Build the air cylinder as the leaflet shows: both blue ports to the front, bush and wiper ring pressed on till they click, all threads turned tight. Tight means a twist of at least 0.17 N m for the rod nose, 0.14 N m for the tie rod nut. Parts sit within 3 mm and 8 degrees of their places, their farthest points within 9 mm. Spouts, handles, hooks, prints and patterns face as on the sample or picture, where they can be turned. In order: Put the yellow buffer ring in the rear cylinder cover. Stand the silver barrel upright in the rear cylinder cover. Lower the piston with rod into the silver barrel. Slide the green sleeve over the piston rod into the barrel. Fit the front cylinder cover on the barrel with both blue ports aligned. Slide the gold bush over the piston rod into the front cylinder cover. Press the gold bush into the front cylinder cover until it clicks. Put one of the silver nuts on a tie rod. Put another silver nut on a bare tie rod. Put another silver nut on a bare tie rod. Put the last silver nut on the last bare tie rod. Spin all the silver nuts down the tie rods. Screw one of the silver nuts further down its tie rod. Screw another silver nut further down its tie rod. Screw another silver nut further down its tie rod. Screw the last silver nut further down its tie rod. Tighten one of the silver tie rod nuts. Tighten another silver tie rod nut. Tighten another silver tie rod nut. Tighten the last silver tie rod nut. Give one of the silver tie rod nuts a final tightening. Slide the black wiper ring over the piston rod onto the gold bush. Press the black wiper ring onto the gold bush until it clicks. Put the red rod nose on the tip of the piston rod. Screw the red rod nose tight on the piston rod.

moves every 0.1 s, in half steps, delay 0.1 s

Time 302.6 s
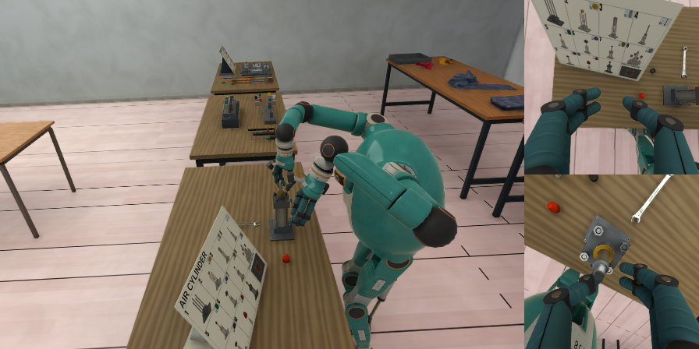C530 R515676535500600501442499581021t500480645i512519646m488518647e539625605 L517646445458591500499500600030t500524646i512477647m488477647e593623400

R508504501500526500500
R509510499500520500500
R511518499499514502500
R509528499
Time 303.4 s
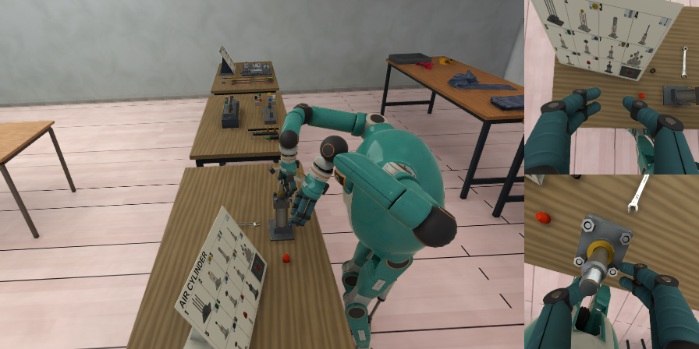C530 R518683534499600501459499591021t500480645i512519646m488518647e539628606 L517646445458591500499500600030t500524646i512477647m488477647e593623400

hold
R499500502499476497500
R497500501499456497500
R497500501499466497500
hold
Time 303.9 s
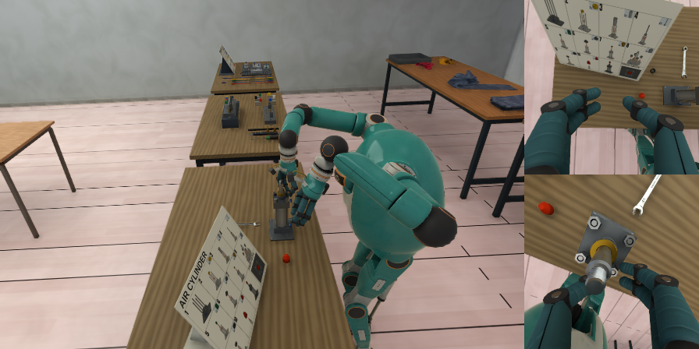C530 R517683535500600500444500583021t500480645i512519646m488518647e538629606 L517646445458591500499500600030t500524646i512477647m488477647e593623400

hold
hold
R500498500t500505500i500496500m500495500
hold
Rt500505500i500496500m500495500
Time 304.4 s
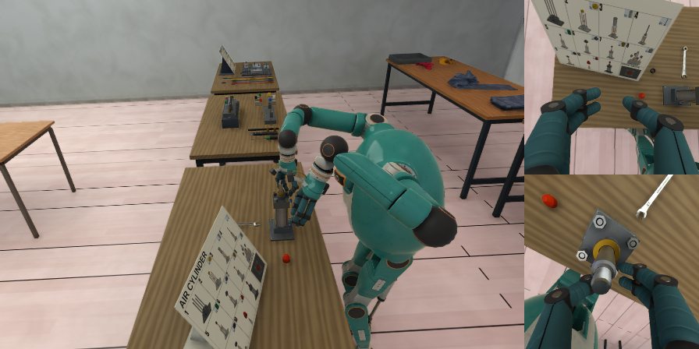C530 R517683535501600500440501580017t500482646i512517646m488516647e538629606 L517646445458591500499500600030t500524646i512477647m488477647e593623400

Rt500505500i500496500m500495500
Rt500505500i500496500m500495500
Rt500505500i500496500m500495500
Rt500503500i500501500m500495500
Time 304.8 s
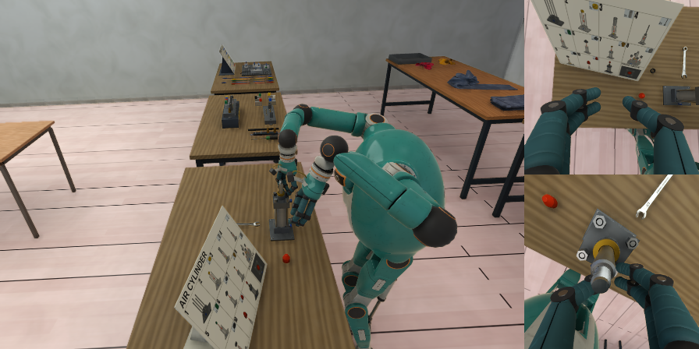C530 R517683535501600500440501580007t500488646i512514647m488510647e538629607 L517646445458591500499500600030t500524646i512477647m488477647e593623400

Rt500499500i500501500m500495500
Rt500507497i500494498m500496498
Rt500519490i500484493m500488493
Rt500521489i500482493m500487493
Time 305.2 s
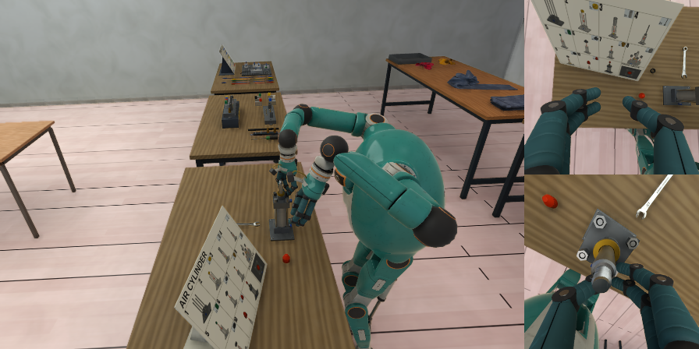C530 R517683535501600500440501580002t500490645i512513647m488505646e538629606 L517646445458591500499500600030t500524646i512477647m488477647e593623400

Rt500514493i500487495m500494497
R497500501t500516491i500484493m500495497
R497500501499502502500t500520489i500481492m500493496
R497500501499514502500t500523487i500479491m500491495
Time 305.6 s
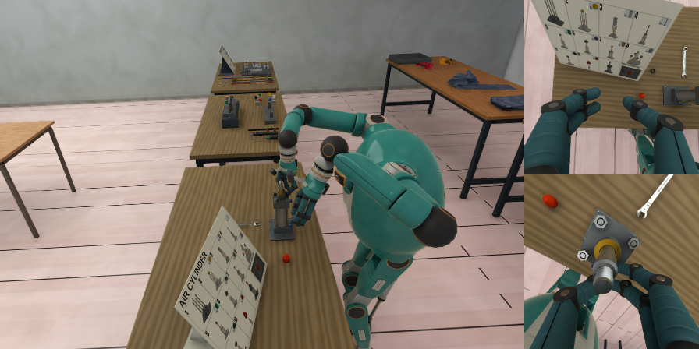C530 R518683535501600500440501580000t500492644i512513646m488499642e538629606 L517646445458591500499500600030t500524646i512477647m488477647e593623400

R498500499501528503500t500525485i500476489m500489494
R498500499501534503500t500528482i500474487m500487492
R498500499499536502500t500529481i500473486m500487492
R497500501498536499500i500472486m500487492
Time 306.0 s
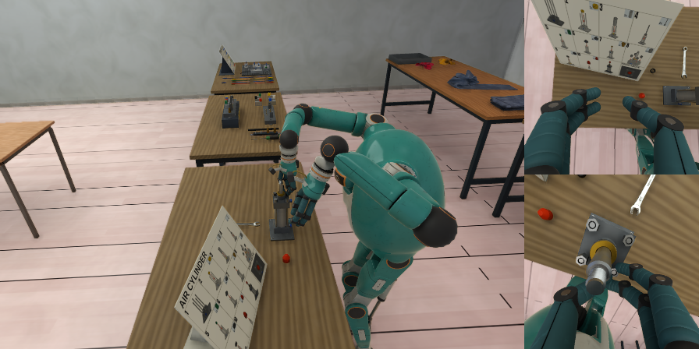C530 R518683534499600500457499590000t500493644i512513646m488497642e538628606 L517646444458591500499500600030t500524646i512477647m488477647e593623400

R497500501500536500500
R497500501500536500500
R497500501500536500500
R499498502500536500500
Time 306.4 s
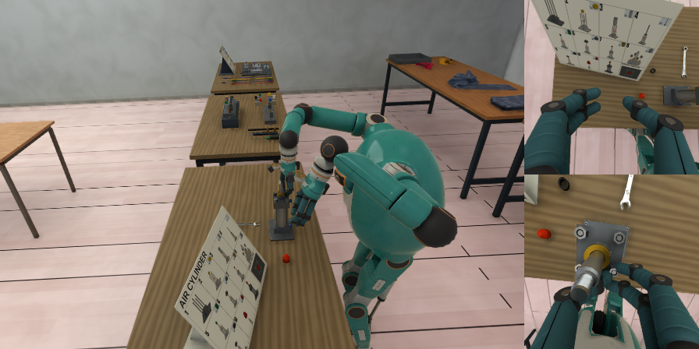C530 R518683534500600500482500598000t500493644i512513646m488497641e539628606 L517646444458591500499500600030t500524646i512477647m488477647e593623400

R499498502500536500500
R499500502500536500500
R499500502499532502500
R499498502500520500500
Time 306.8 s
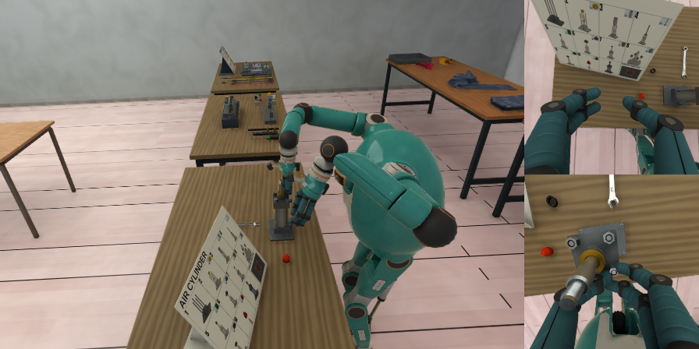C530 R517683533499600500511500599000t500493644i512513646m488497641e539627605 L517646444458591500499500600030t500524646i512477647m488477647e593623400

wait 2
Rt500522487i500478489m500490494
R500498500t500508496i500492497m500497498
Rt500499500i500501500m500501500
Rt500498500i500502500m500502500
Rt500497500i500503500m500503500
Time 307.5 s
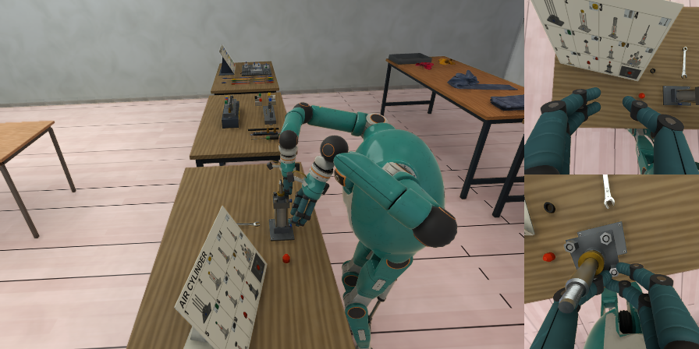C530 R517683533500600500514500599000t500491645i512514647m488498642e539626605 L517646445458591500499500600030t500524646i512477647m488477647e593623400

R501498503500496500500t500497500i500503500m500504500
R501500504500468500500t500492500i500507500m500514503
R500502506500438500500t500492501i500505500m500516504
R500502506501424498500i500501500m500514504
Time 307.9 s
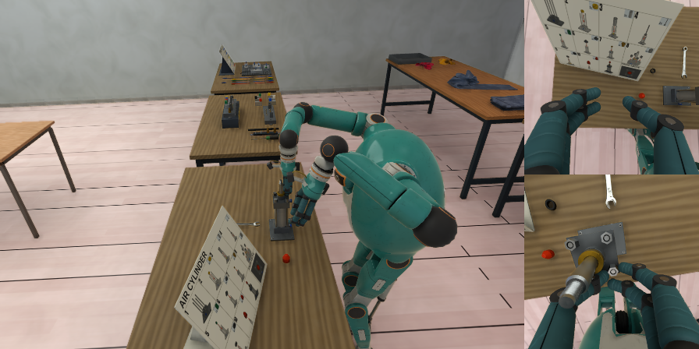C530 R517683534499600500504500600007t500487645i512519647m488503642e539627605 L517646445458591500499500600030t500524646i512477647m488477647e593623400

R501500504501420498500i500498499m500509502
R499500502501420498500i500497500
R499502504500420500500
R497500503500422500500
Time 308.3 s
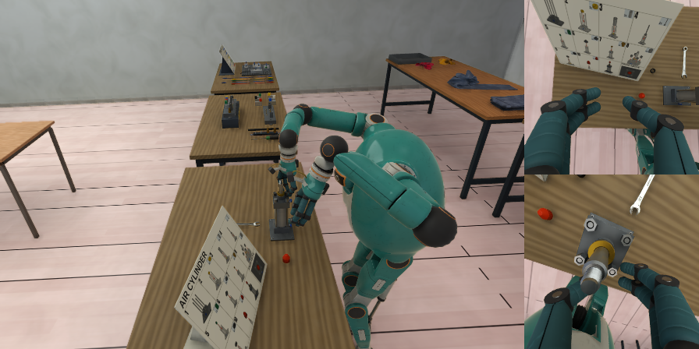C530 R517683535500600500447500585021t500481646i512520646m488517646e538629607 L517646445458591500499500600030t500524646i512477647m488477647e593623400

R497500503500426500500
R499500502500454500500
hold
R500500500502498501500
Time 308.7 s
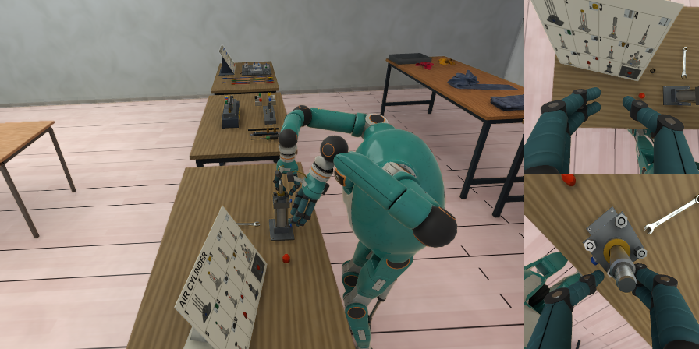C530 R517683535500600499413500550021t500481646i512519647m488518646e538631607 L517646445458591500499500600030t500524646i512477647m488477647e593623400

hold
Rt500505500i500495500m500497501
R500498500t500506500i500494500m500496501
Ri500494500
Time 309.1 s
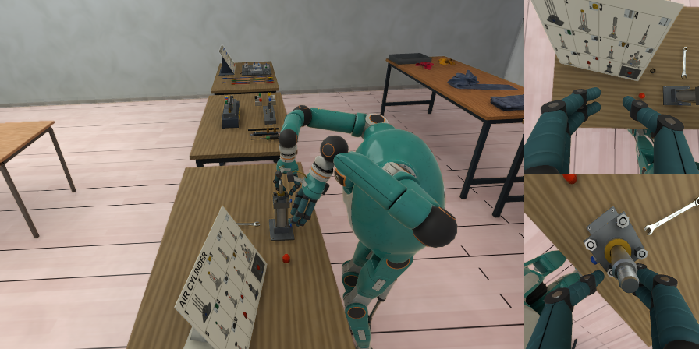C530 R517683535499600500413499549017t500483646i512517647m488517647e538630607 L517646445458591500499500600030t500524646i512477647m488477647e593623400

Rt500506500i500494500m500494500
R500502500t500506500i500494500m500494500
Rt500503500i500499500m500494500
Rt500500499i500500499m500494499
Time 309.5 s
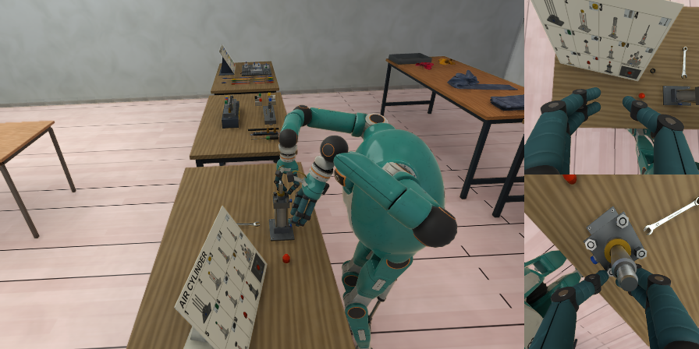C530 R517683535499600500413499549007t500488646i512512648m488512647e538630607 L517646445458591500499500600030t500524646i512477647m488477647e593623400

Rt500502499i500497499
Rt500515494i500486495m500491496
Rt500527486i500477490m500483491
Rt500534478i500471485m500478487
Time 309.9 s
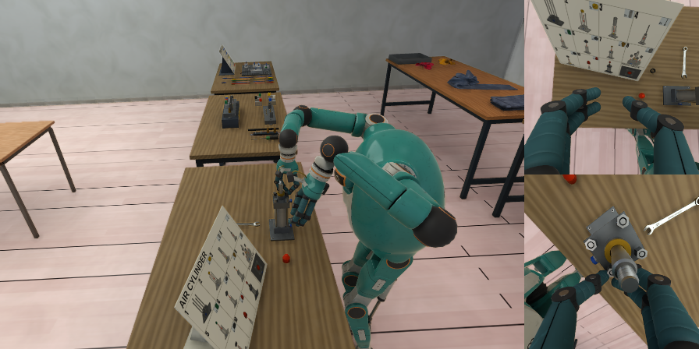C530 R517683535499600500413499549003t500489646i512512647m488505646e538630607 L517646445458591500499500600030t500524646i512477647m488477647e593623400

R497500501t500531479i500470484m500483490
Ri500469484m500487492
Ri500469483
R496500501500502500500t500530480
R496500501501514498500
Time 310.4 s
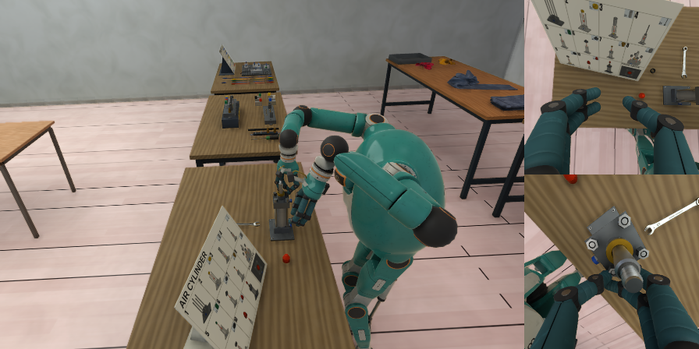C530 R517683535499600500413499549000t500492645i512512647m488496641e538630607 L517646445458591500499500600030t500524646i512477647m488477647e593623400

R497500501501526498500e501490498
R497500501500532500500
R497500501500536500500
R497500501500536500500
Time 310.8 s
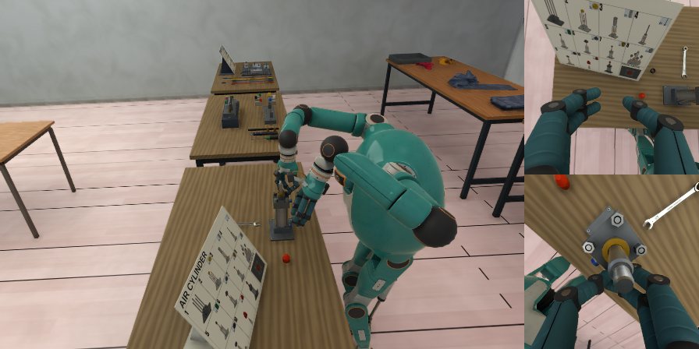C530 R518683535500600500422500562000t500492645i512512647m488496641e538629607 L517646444458591500499500600030t500524646i512477647m488477647e593623400

R497500501500536500500
R497500501500528500500
R497500501500518500500
R497500501500514500500
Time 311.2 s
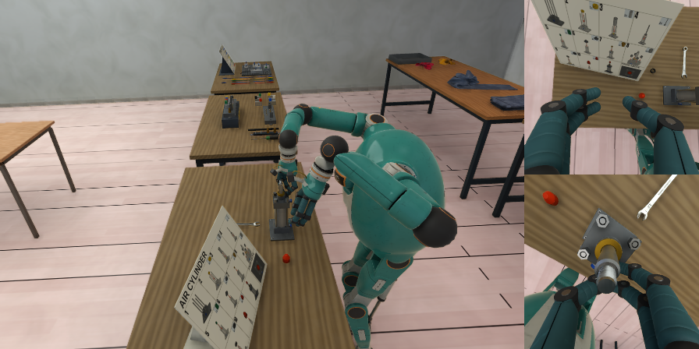C530 R518683535500600500439500580000t500492645i512512647m488496641e538628606 L517646444458591500499500600030t500524646i512477647m488477647e593623400

R497500501500514500500
R497500501500514500500
R497500503500514500500
R497500503500512500500
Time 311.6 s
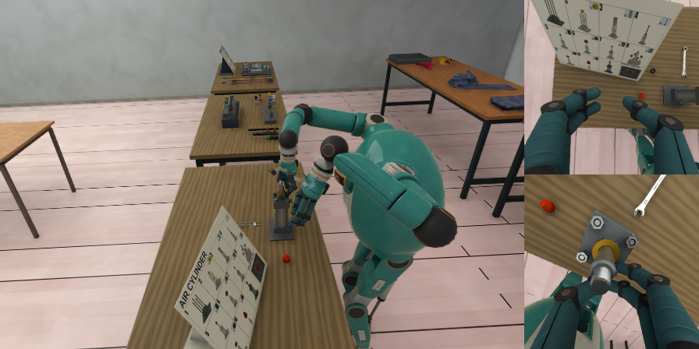C530 R518683534500600500446500584000t500492645i512512647m488496641e538628606 L517646444458591500499500600030t500524646i512477647m488477647e593623400

R497500501500514500500
R497500501500514500500
R497500503500514500500
R497500503500514500500
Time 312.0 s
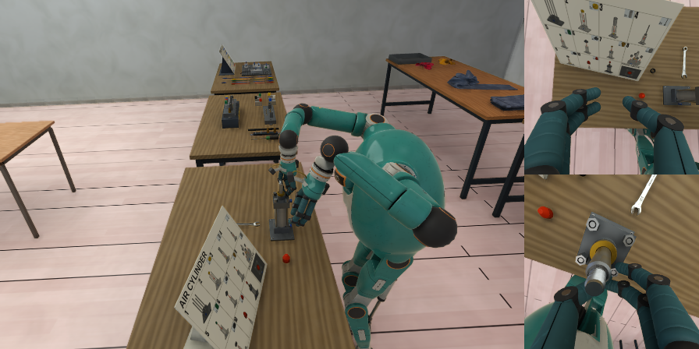C530 R518683534500600500454500589000t500492645i512512647m488496641e538628606 L517646444458591500499500600030t500524646i512477647m488477647e593623400

R497500501500514500500
R497500501500514500500
R497500503500514500500t500529481i500468482
R497500503500514500500
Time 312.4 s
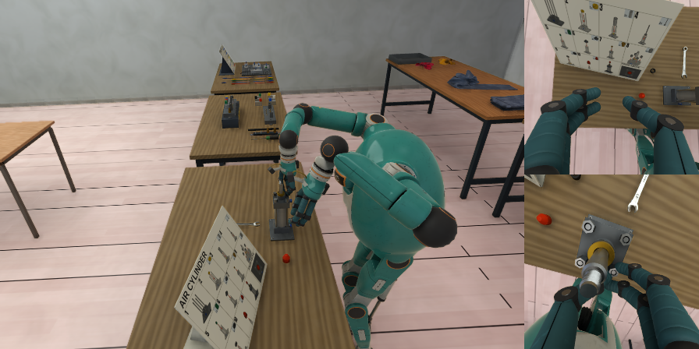C530 R518683534500600500462500592000t500492645i512512647m488496641e538628606 L517646444458591500499500600030t500524646i512477647m488477647e593623400

R497500501500514500500
R500500500500496500500
hold
hold
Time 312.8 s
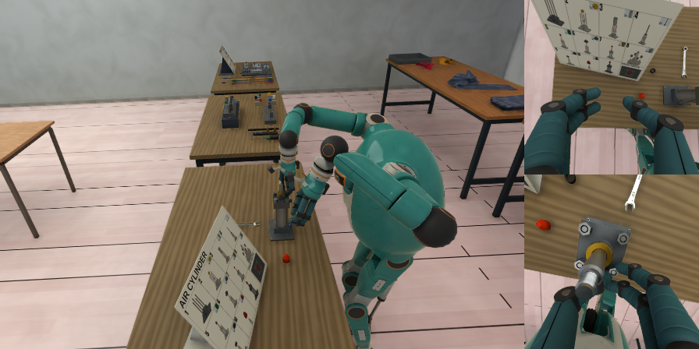C530 R518683534500600500465500594000t500492645i512512647m488496641e539627606 L517646444458591500499500600030t500524646i512477647m488477647e593623400

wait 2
R499498502t500517491i500481492m500493496
Rt500502500i500498500m500499500
R500496500t500499500i500501500m500501500
R500498500t500498500i500502500m500503500
Rt500497499i500503499m500504500
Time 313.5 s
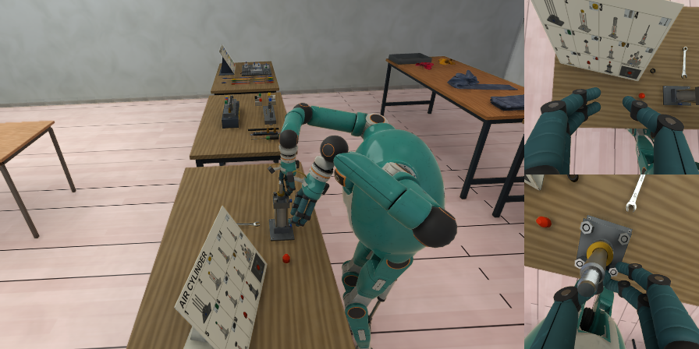C530 R518683534500600500464500593000t500490646i512514648m488497642e539627606 L517646445458591500499500600030t500524646i512477647m488477647e593623400

Rt500494499i500506499m500511501
Rt500492500i500507499m500516504
Ri500504499m500515504
Ri500500499m500511503
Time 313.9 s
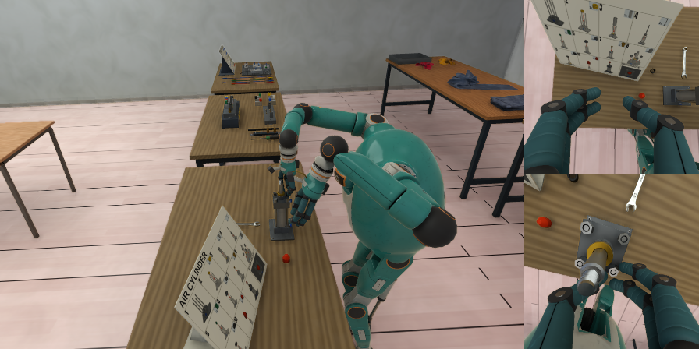C530 R518683534500600500464500593011t500484645i512519647m488506643e539627606 L517646445458591500499500600030t500524646i512477647m488477647e593623400

Ri500498500m500506502
Ri500498500m500504501
hold
R500500500500496500500
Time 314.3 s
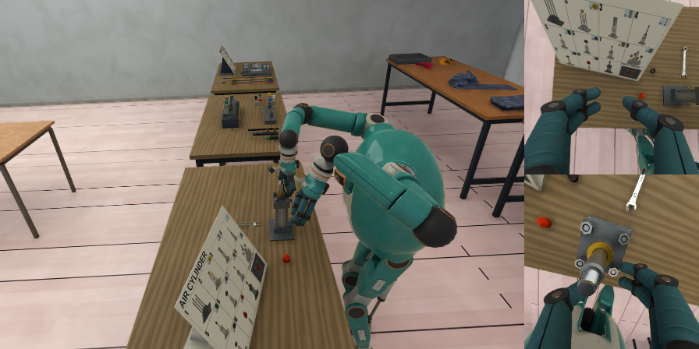C530 R518683534500600500464500593021t500481646i512519647m488517646e539627606 L517646445458591500499500600030t500524646i512477647m488477647e593623400

R499500502500482500500
R499502504500468500500
R499502504500476500500
hold
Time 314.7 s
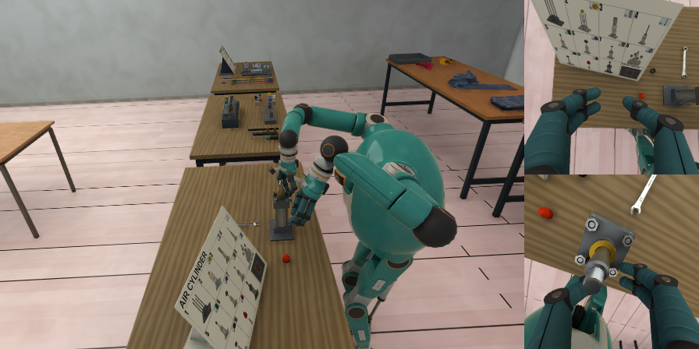C530 R517683535500600500451500587021t500481646i512519647m488518646e538628606 L517646445458591500499500600030t500524646i512477647m488477647e593623400

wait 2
Rt500505500i500495500m500495500
R500498500
R500500500t500505500i500495500
R500502500t500505500i500495500m500495500
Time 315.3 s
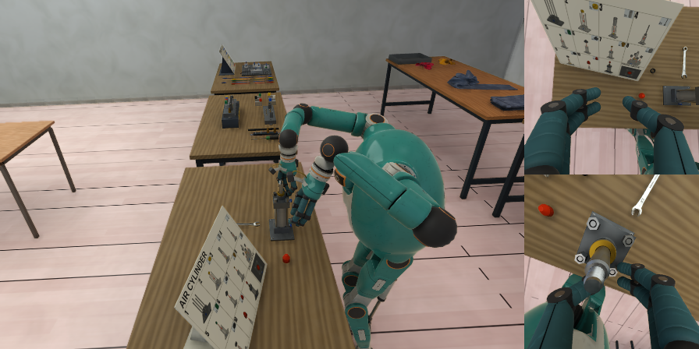C530 R517683535500600500450500586012t500485646i512515647m488514646e539628607 L517646445458591500499500600030t500524646i512477647m488477647e593623400

Rt500505500i500495500m500495500
Rt500505500i500497500m500495500
Rt500500499i500500499m500495500
Rt500499499i500500499m500495500
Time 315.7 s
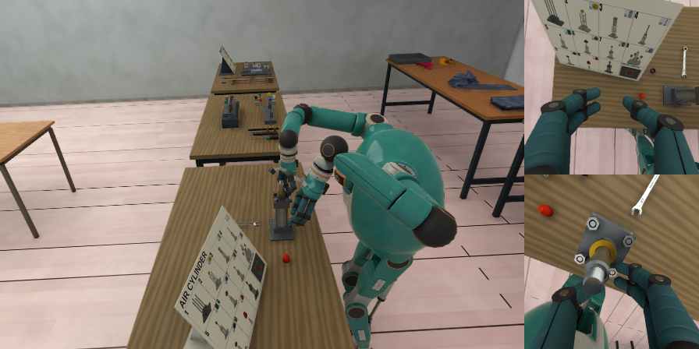C530 R517683535500600500450500586006t500488646i512513647m488509647e538628607 L517646445458591500499500600030t500524646i512477647m488477647e593623400

Rt500502499i500497499m500499500
Rt500515494i500488496m500492496
Rt500526487i500479491m500484491
Rt500533479i500472486m500478486
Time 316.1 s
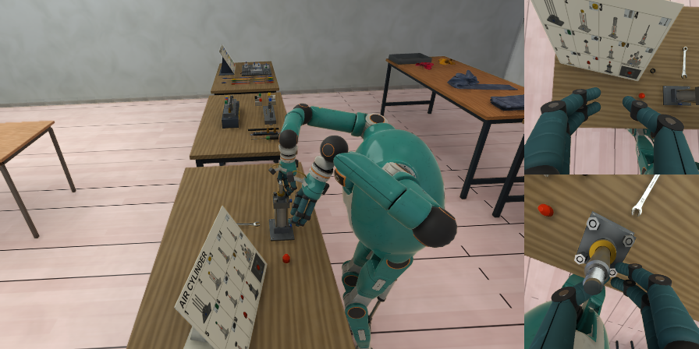C530 R518683535500600500450500586001t500490645i512513647m488503645e538628607 L517646445458591500499500600030t500524646i512477647m488477647e593623400

Rt500530480i500472485m500483490
R499500504500502500500i500471485m500487492
R499500502500514500500t500529481
R497500501500526500500
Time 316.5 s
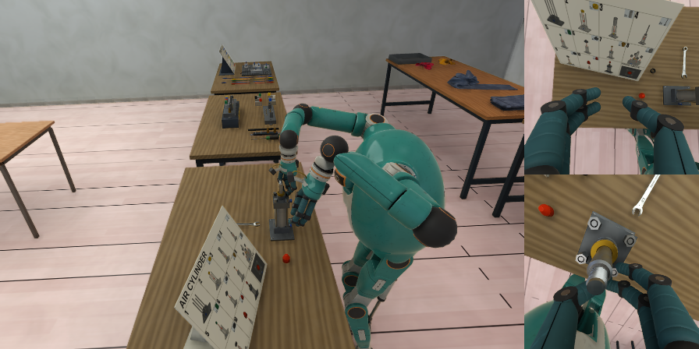C530 R518683534500600500451500587000t500493644i512513647m488496641e538628606 L517646444458591500499500600030t500524646i512477647m488477647e593623400

R497500501500534500500
R497498501500536500500
R497498501500536500500
R499500502500536500500
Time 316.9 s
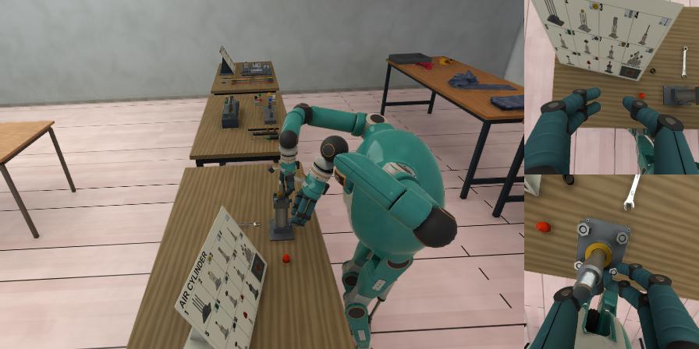C530 R518683534500600500473500596000t500493644i512513647m488496641e538628606 L517646444458591500499500600030t500524646i512477647m488477647e593623400

R499500502500492500500
hold
hold
hold
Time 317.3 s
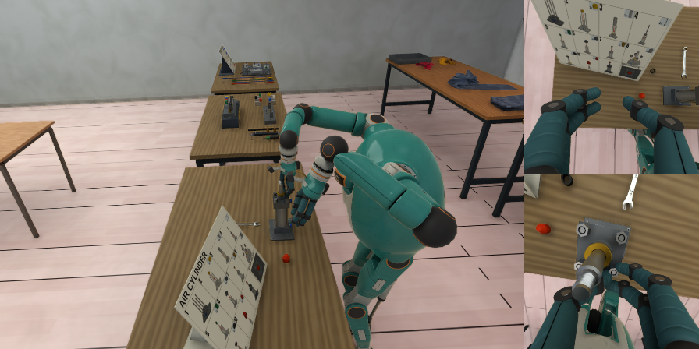C530 R518683534500600500473500596000t500493644i512513647m488496641e538628606 L517646444458591500499500600030t500524646i512477647m488477647e593623400

Rt500528482i500470484
R499500502500504500500
R500500500500512500500
R500500500500516500500
R500500500500512500500
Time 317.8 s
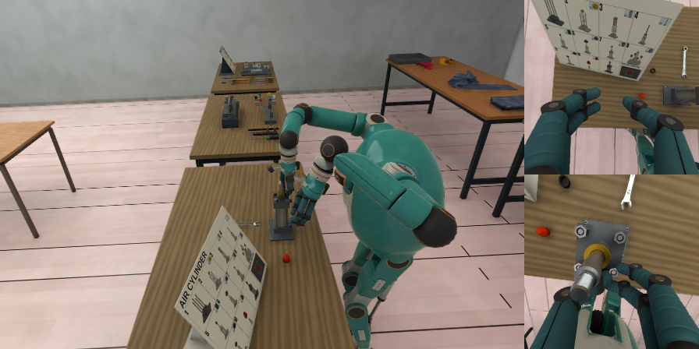C530 R518683534500600500478499598000t500493644i512513647m488496641e538627606 L517646444458591500499500600030t500524646i512477647m488477647e593623400

hold
hold
R500500500498506499500
R500500500498510499500
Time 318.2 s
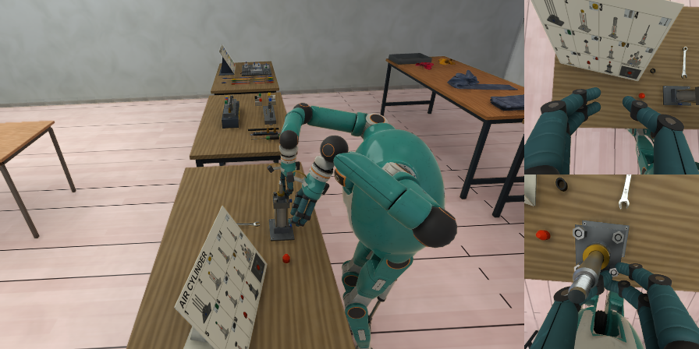C530 R518683534500600501481499598000t500493644i512513647m488496641e539627605 L517646445458591500499500600030t500524646i512477647m488477647e593623400

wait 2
R500498500t500522488i500476489m500491495
Rt500508496i500491497m500497498
Rt500499500i500501500m500501500
Rt500498500i500502500m500502500
Rt500497500i500503500m500503500
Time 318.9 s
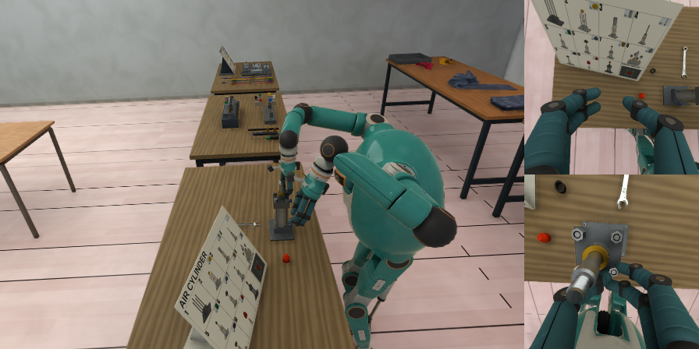C530 R518683534500600500485500599000t500491645i512514647m488498642e539627606 L517646445458591500499500600030t500524646i512477647m488477647e593623400

R498496499t500497499i500503499m500504500
R498482499t500493500i500506499m500514503
R501468498500502500500t500493500i500504499m500516504
R502468494500506500500t500494501i500501500m500514504
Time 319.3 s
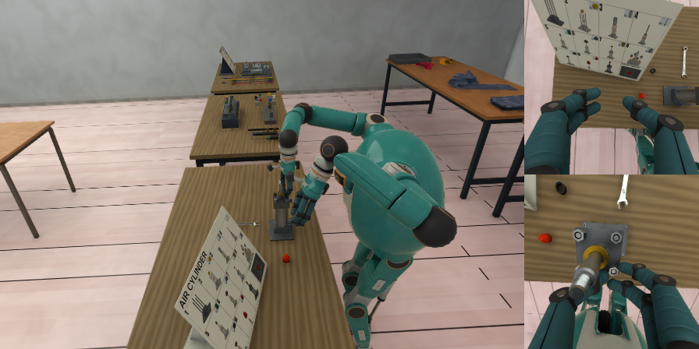C530 R517681534500600500485500599007t500487644i512519647m488503642e539626606 L517646445458591500499500600030t500524646i512477647m488477647e593623400

R501478490500510500500i500498500m500509503
R500490487500516500500
R498496487500524500500m500503501
R500500481500536500500t500499500
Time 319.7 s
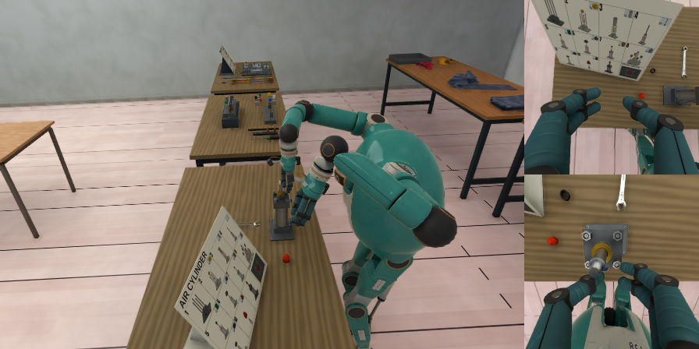C530 R518676531500600500495500600020t500481645i512519647m488517647e539623603 L517646445458591500499500600030t500524646i512477647m488477647e593623400

R500500475500544500500
R499500470500546500500
R498502472500546500500
R500504479500538500500
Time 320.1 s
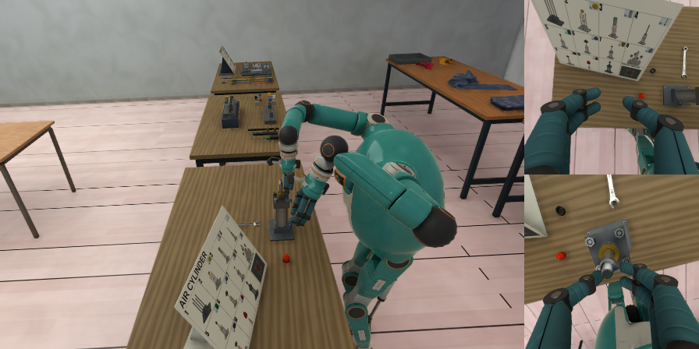C530 R518676527501600500524500597021t500480645i512519647m488518647e539622598 L517646445458591500499500600030t500524646i512477647m488477647e593623400

R500504485499530502500
R500510487499522502500
R500518487500514500500
R501528492
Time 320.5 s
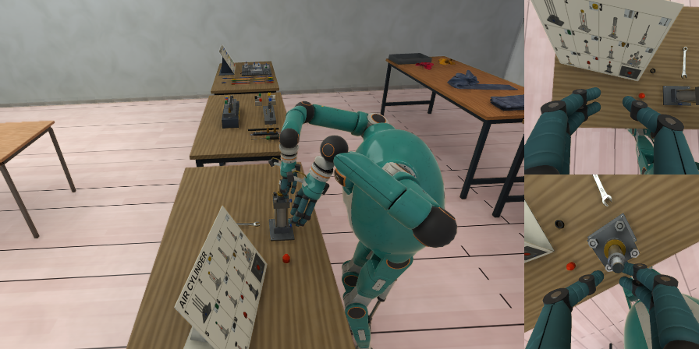C530 R518678522500600500547500588021t500480645i512519647m488518647e539622594 L517646445458591500499500600030t500524646i512477647m488477647e593623400

R501532496500502500500
R500522500
hold
hold
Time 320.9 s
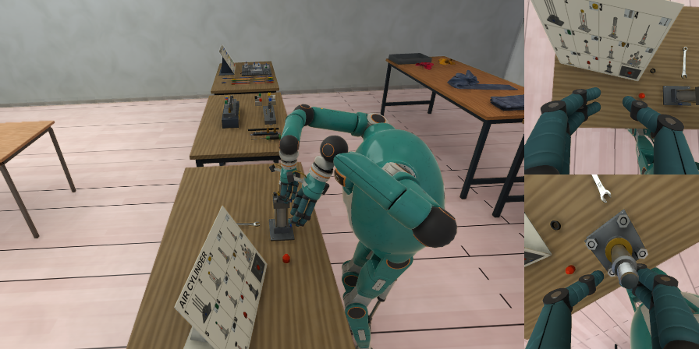C530 R518683522500600500549500587021t500480645i512519647m488518647e538625593 L517646445458591500499500600030t500524646i512477647m488477647e593623400

hold
R502498501t500504500i500495500m500495500
hold
Rt500504500i500495500m500495500
Rt500504500i500495500m500494500
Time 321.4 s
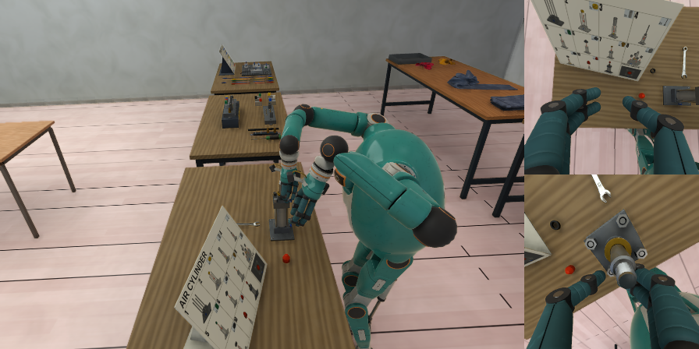C530 R518683522500600500549500587014t500483645i512515647m488515647e538625594 L517646445458591500499500600030t500524646i512477647m488477647e593623400

Rt500504500i500495500m500495500
Rt500504500i500499500m500494500
Rt500499500m500494499
Rt500501500i500498499m500497500
